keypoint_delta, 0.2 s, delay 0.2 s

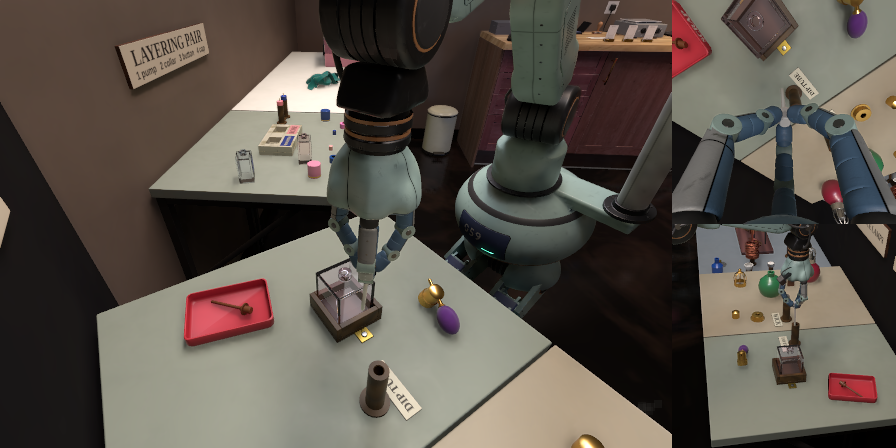R 37 271 288, 0 100 0, 77 -1 -63, 8, tips 0 -11 146, 10 6 147, -11 6 146. Base. Camera 473, 0 59 80, 100 0 0

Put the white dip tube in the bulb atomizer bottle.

R482505574501501489497501514t500512494i484491490m515491490 B500500500
